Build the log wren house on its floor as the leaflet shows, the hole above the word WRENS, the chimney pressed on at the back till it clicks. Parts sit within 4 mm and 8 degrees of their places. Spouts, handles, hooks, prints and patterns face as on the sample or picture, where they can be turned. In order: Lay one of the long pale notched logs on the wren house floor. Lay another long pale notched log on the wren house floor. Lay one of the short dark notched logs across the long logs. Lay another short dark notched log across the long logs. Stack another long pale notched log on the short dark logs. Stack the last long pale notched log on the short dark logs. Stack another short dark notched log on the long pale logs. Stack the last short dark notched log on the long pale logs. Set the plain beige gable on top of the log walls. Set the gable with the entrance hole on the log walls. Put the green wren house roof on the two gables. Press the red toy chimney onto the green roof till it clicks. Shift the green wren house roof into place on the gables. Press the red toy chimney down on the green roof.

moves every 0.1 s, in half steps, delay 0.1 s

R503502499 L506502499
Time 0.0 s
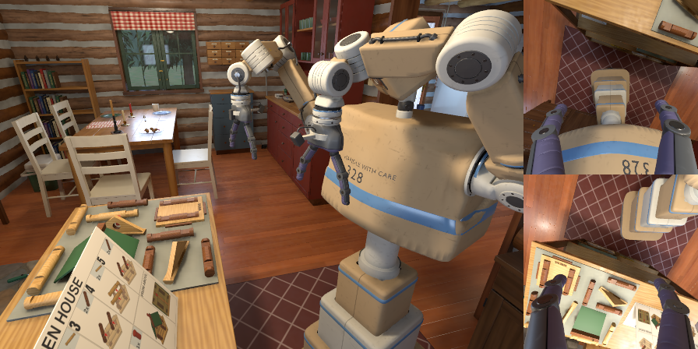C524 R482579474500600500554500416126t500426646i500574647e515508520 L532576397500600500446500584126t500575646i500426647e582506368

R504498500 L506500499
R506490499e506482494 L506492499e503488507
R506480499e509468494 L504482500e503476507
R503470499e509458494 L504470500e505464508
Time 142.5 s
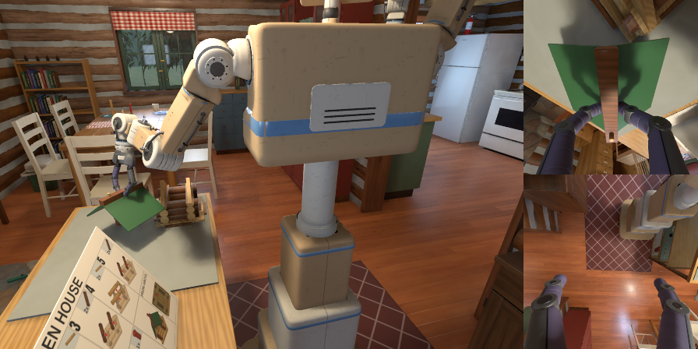C524 R615526531500600500403500476126t500426646i500574647e643451480 L377615475485596478587502450015t500515645i500483646e429571438

L558472606503560502500
L570484598502560501500
L581492588501558498500
L588502573499554497500
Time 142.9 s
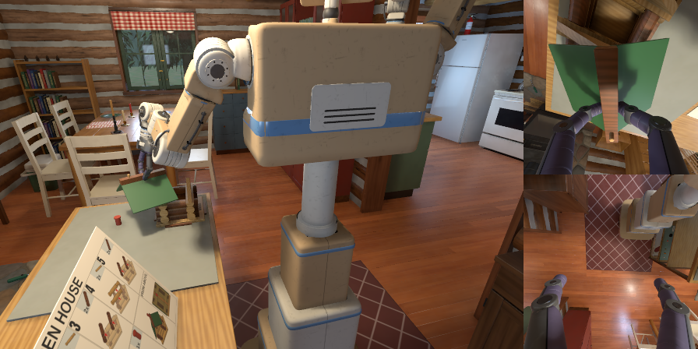C524 R615526531500600500403500476126t500426646i500574647e643451480 L392610499476596488555503416015t500515645i500483646e434572447

L587510561498548496500
L575514546497538498500
L562514533497530498500
L542514520498518499500
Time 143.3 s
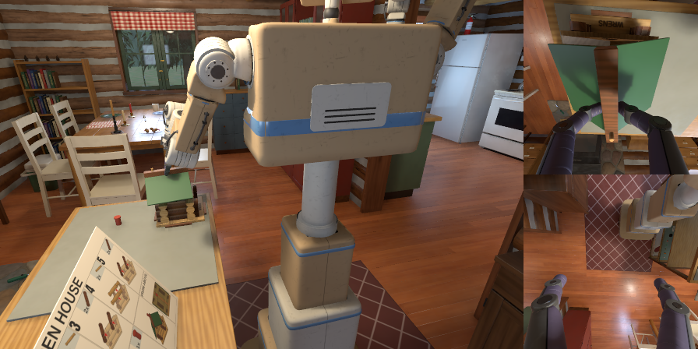C524 R615526531500600500403500476126t500426646i500574647e643451480 L406612509474596492531501405015t500515645i500483646e439574450

L527512510499510497500
L512508503
L503504499501502498500
hold
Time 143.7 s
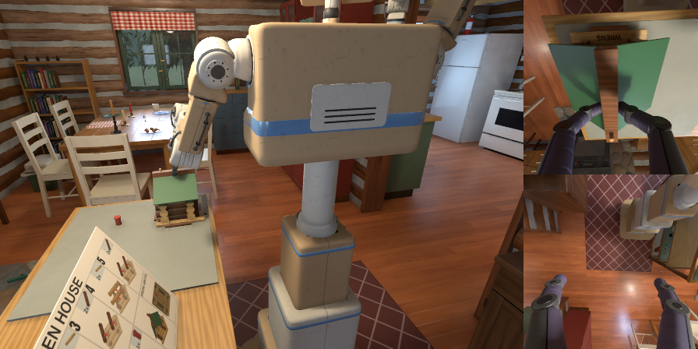C524 R615526531500600500403500476126t500426646i500574647e643451480 L411614511475597493524500403015t500515645i500483646e442575451

hold
hold
L500506496502500501500
L500512496501500503500
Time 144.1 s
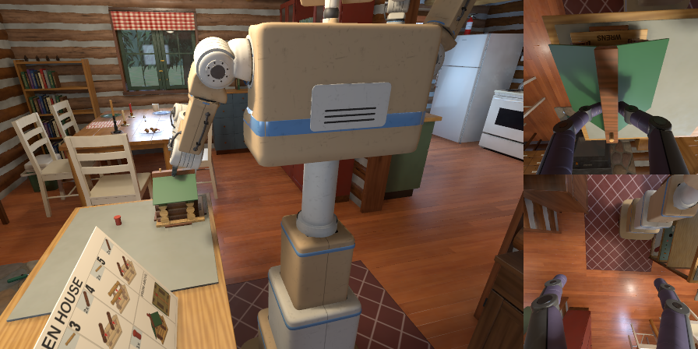C524 R615526531500600500403500476126t500426646i500574647e643451480 L411614511475597494524500403015t500515645i500483646e442575451

L500516496
L500516496
L501516498
L501514498
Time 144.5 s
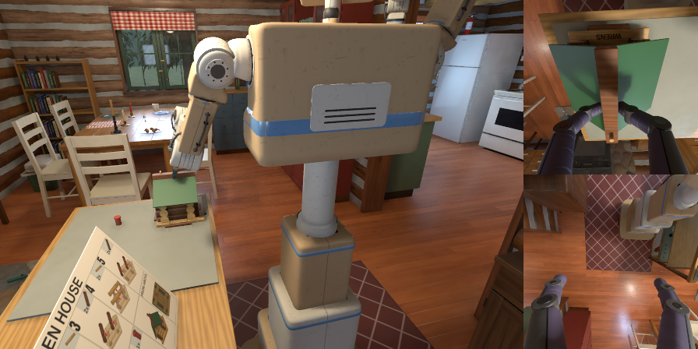C524 R615526531500600500403500476126t500426646i500574647e643451480 L411617511474596494524500403015t500515645i500483646e443575450

L501510498
L499504497502502501500
hold
hold
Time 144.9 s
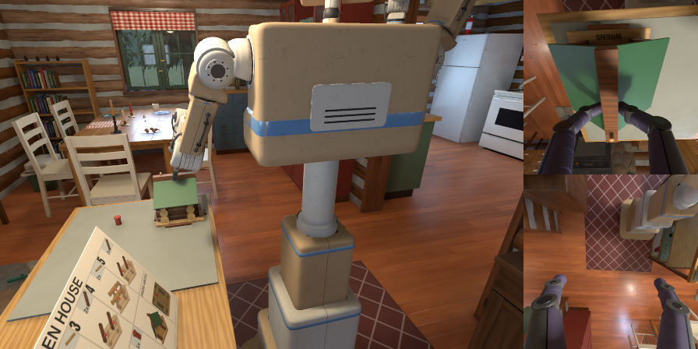C524 R616526531500600500403500476126t500426646i500574647e643451480 L411618511473596495523501403015t500515645i500483646e443576450

hold
Lt500489496i500518493
L501500498t500499500i500501500
Lt500502500i500498500
Lt500504500i500496500
Lt500511500i500490500
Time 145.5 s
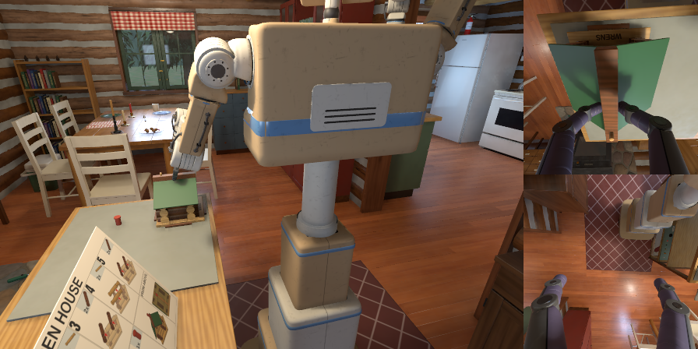C524 R615526531500600500403500476126t500426646i500574647e643451480 L411618511473596495523501403019t500517646i500482647e443576449

Lt500512500i500489500
L499492497t500508500i500493500
L499480497
L493466496500502500500e484490506
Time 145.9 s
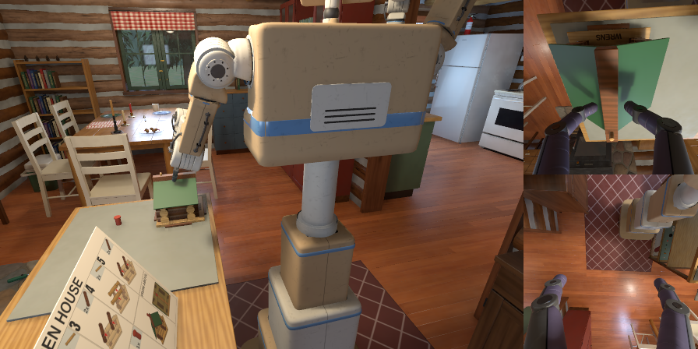C524 R615526531500600500403500476126t500426646i500574647e643451480 L411617511473596495523501403040t500529646i500472647e443576449

L487458491502506501500e479488503
L466460483504514500500
L442468472504522500500
L415484462502526501500
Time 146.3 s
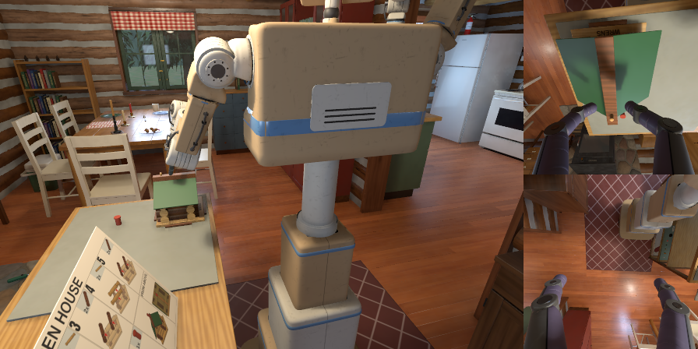C524 R615526531500600500403500476126t500426646i500574647e643451480 L407609510473596498518503402041t500529646i500472646e440575448

L401502458500526500500
L395524456498526499500
L399544457497524501500
L404560457496524502500
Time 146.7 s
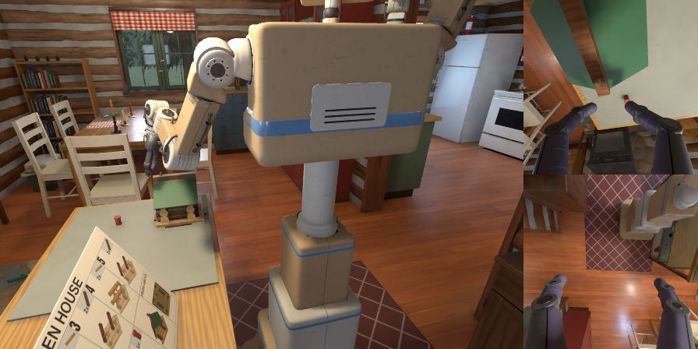C524 R615526531500600500403500476126t500426646i500574647e643451480 L386610501474597504498503400041t500529646i500472646e439575446

L410570459496524502500
L414572459497522501500
L419568463497520501500
L431560467499518502500
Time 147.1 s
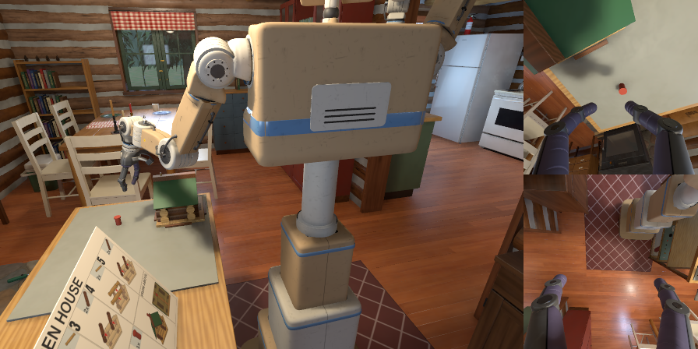C524 R615526531500600500403500476126t500426646i500574647e643451480 L370622494475597505483501401041t500529646i500472646e436573447

L445550474501514503500
L465538485501510503500
L482526491
L495514497
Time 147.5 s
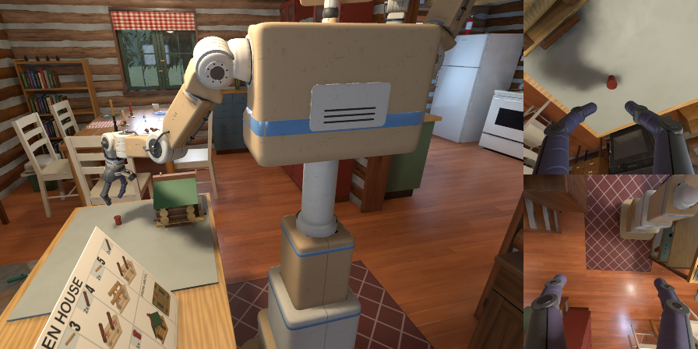C524 R615526531500600500403500476126t500426646i500574647e643451480 L358632489475597507473500404041t500529646i500472646e429568448

hold
hold
hold
R502504497 L501502498
R502514497e493508500 L501512498e492506497
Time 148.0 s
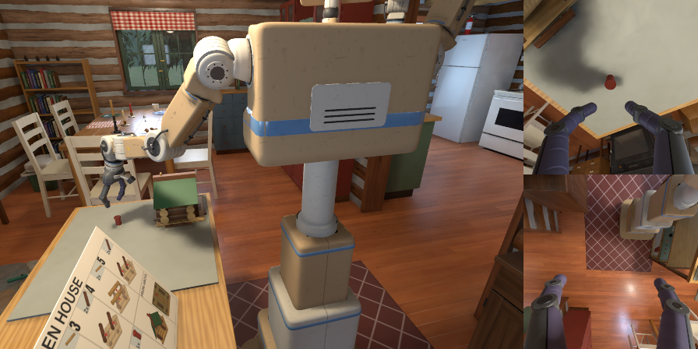C524 R615526531500600500403500476126t500426646i500574647e643451480 L357634488475596507473500404041t500529646i500472646e428567448

R502530497e493524500 L501528498e487522491
R502544497e494540501 L501544498e484534488
R501548498e494544501 L499548497e483536489
R501542498e493540500 L501542498e484534492
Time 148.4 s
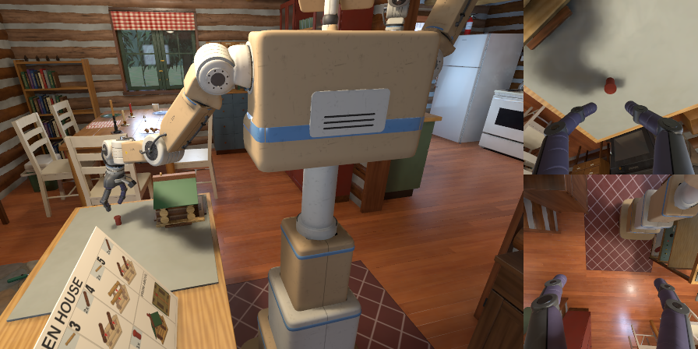C524 R615532531500600500403500476126t500426646i500574647e643456480 L357639488475596507473500404041t500529646i500472646e427571446

R502530497e491526499 L501528498e484520492
Le486504496
hold
hold
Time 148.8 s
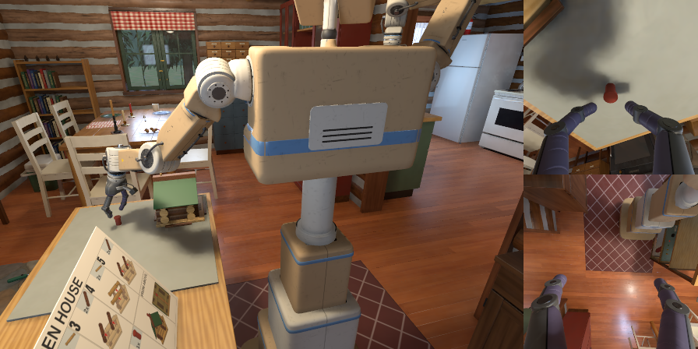C524 R615537531500600500403500476126t500426646i500574647e643462479 L357645488474596507473500404041t500529646i500472646e424576444

hold
R503504499
L503506499t500499500i500502500
L504516498t500492498i500512497
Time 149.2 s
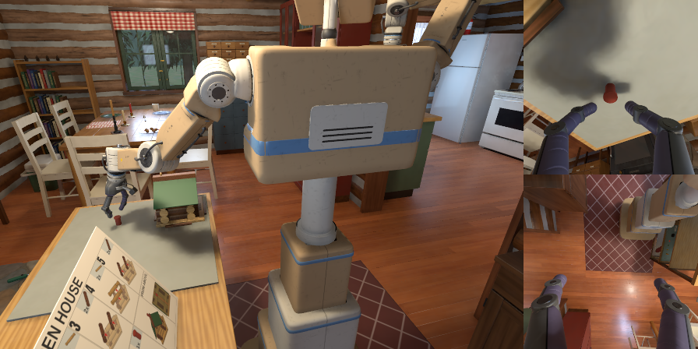C524 R615537531500600500403500476126t500426646i500574647e643462480 L357645488475596507473500404041t500529646i500472646e424576444

L504528498t500498500i500503500
L504536498t500491498i500514496
L503536499500502500500t500500501i500501501
L503530499t500501501i500496501
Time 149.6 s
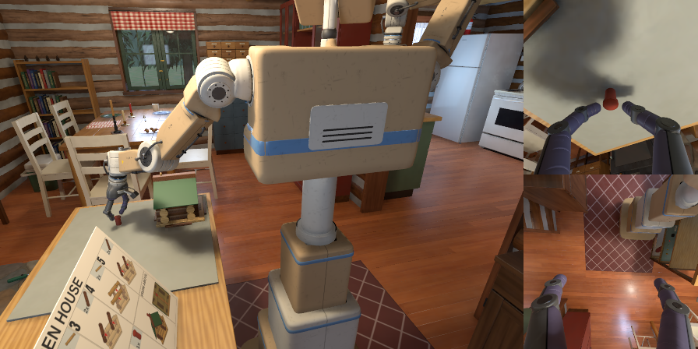C524 R615537531500600500403500476126t500426646i500574647e643462480 L357650488475597507473500404029t500524645i500479645e423575445

L500518500500500500500
L501510498i500495501
hold
hold
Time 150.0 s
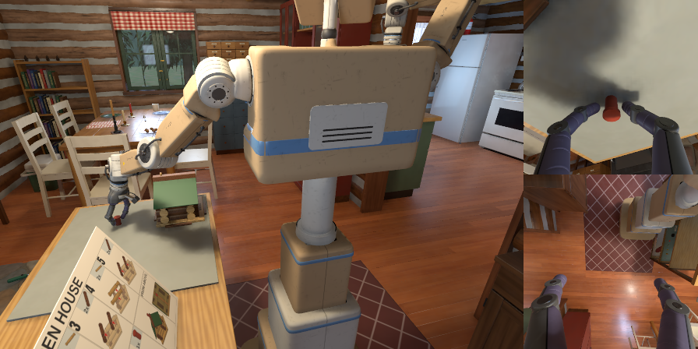C524 R615537531500600500403500476126t500426646i500574647e643462480 L357654488475597507472500404032t500525646i500476646e422574447

hold
Lt500495500i500504500
hold
Li500505500
Lt500495500i500504500
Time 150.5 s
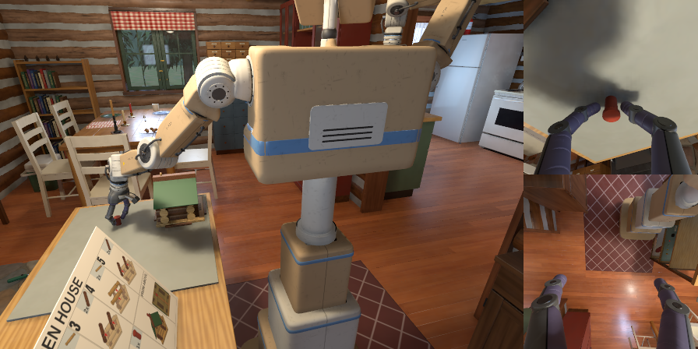C524 R615537531500600500403500476126t500426646i500574647e643462480 L357654488475597507472500404027t500521646i500478646e422574447

Li500504500
Lt500496500i500504500
Lt500495500i500504500
Lt500498500i500500501
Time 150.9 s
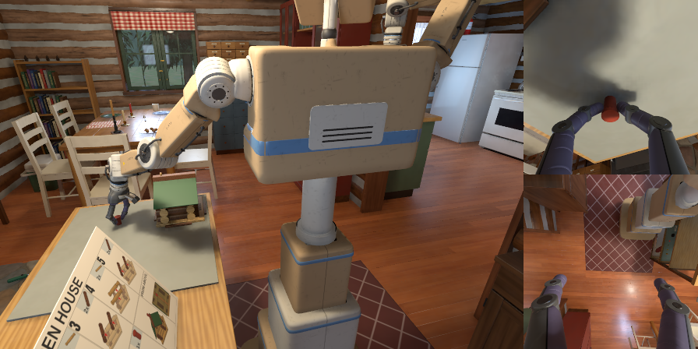C524 R615537531500600500403500476126t500426646i500574647e643462480 L357654488475597507472500404018t500517646i500482647e422574447

Lt500493497i500511496
Lt500487494i500522490
Lt500481490i500531483
Li500530484
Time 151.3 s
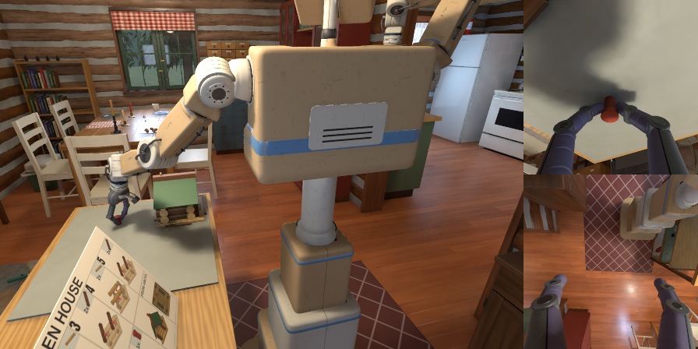C524 R615537531500600500403500476126t500426646i500574647e643462480 L357654488475597507472500404014t500514645i500484646e422574447

Lt500480490i500531484
Lt500480490
Li500532483
Lt500479490
hold
R502498497 L500496500
R502486497e494480501 L500484500e491474499
R502468497e494462501 L501468498e485450497
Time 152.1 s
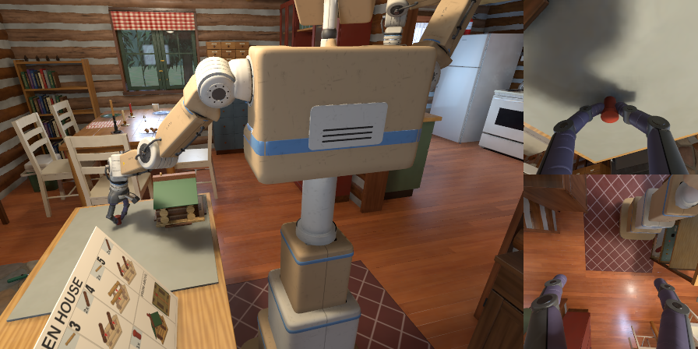C524 R615537531500600500403500476126t500426646i500574647e643461480 L357654488475597507472500404013t500514645i500484646e422574447

R504456498e494450501 L501454498e483438496
R504452498e491450499 L502450497e486442496
R502454497e491450499 L501450498e488444497
R502460497e494452501 L501458498e488440504
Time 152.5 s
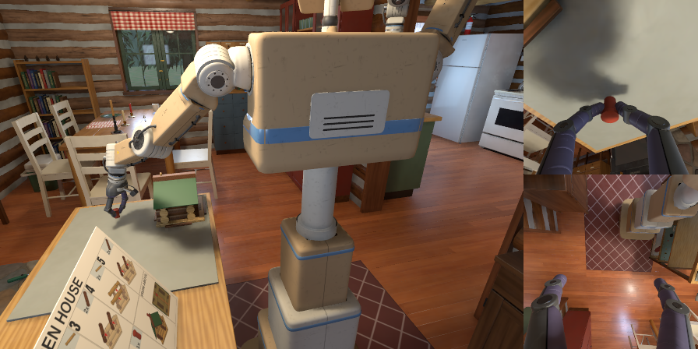C524 R615528531500600500403500476126t500426646i500574647e642453479 L357645488475597507472500404013t500514645i500484646e420564446

R502480497e500466504 L503478499e488448511
Le490470508
hold
hold
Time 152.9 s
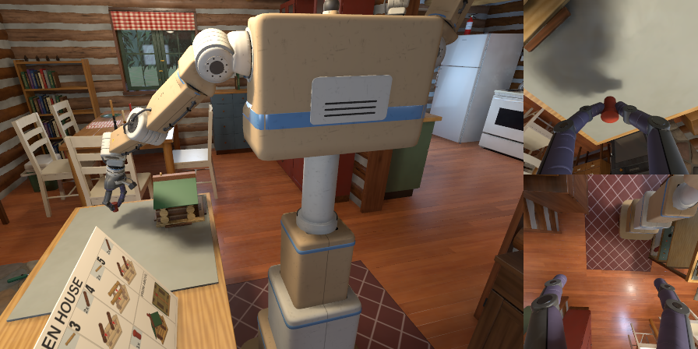C524 R615523531500600500403500476126t500426646i500574647e643447480 L357639488475597507472500404013t500514645i500484646e418554447

hold
hold
L508494503
L517484506
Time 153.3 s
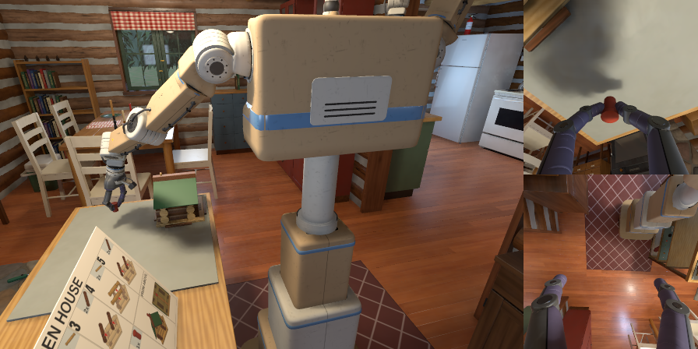C524 R615523531500600500403500476126t500426646i500574647e643447479 L357639488475597507472500404013t500514645i500484646e418554447

L532466516
R504502498 L548450521501500498500
L563432528
L574418533501502498500
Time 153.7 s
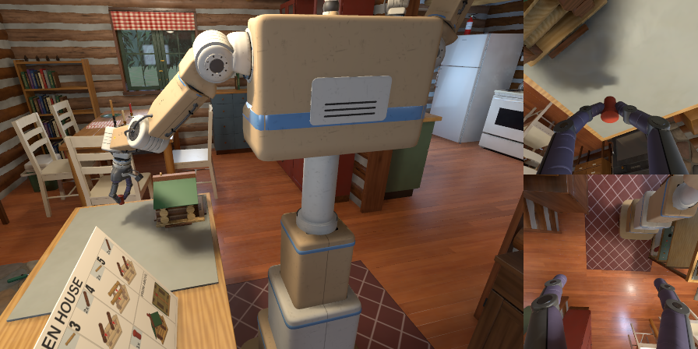C524 R615523531500600500403500476126t500426646i500574647e643447479 L365631492476597507472500404013t500514645i500484646e420558442

L577414535
L578414541e575532576
L582418543500500500500e599530594
L587430539e603520592
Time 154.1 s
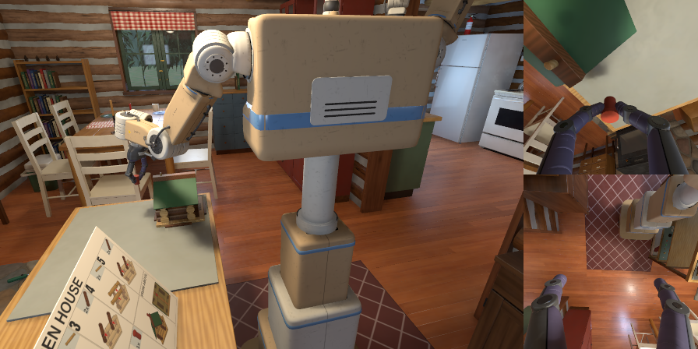C524 R615523531500600500403500476126t500426646i500574647e643447480 L380614500475597509471501404013t500514645i500484646e431566448

L587450532e590512567
L579472525e569510537
L557494515e542508515
L535506508
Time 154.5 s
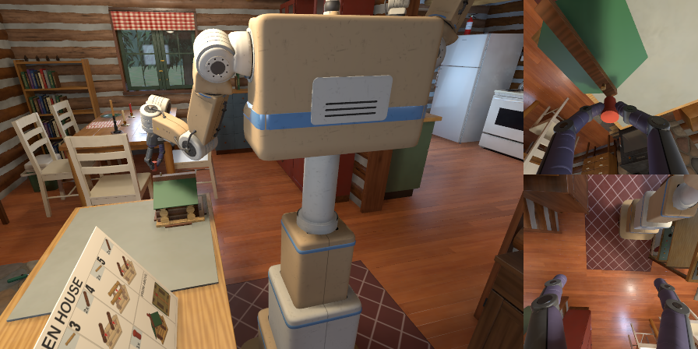C524 R616523531500600500403500476126t500426646i500574647e643447479 L396604506475597508471501404013t500514645i500484646e449570461

L515508503
hold
hold
hold
hold
